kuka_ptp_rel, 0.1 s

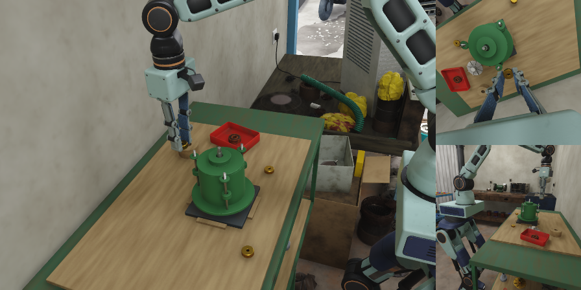R joints 1 33 22 76 -13 74 -149, 579 120 212, 1 -1 -100, 17 99 -1, 24. Torso joints 375. Base. Camera 203 735 683, 35 -75 -57, -92 -37 -7

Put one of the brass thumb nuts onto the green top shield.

PTP_REL {A1 0.89, A2 -0.68, A3 0.01, A4 1.74, A5 0.10, A6 -1.04, A7 -1.12}
GRIP(13.2)
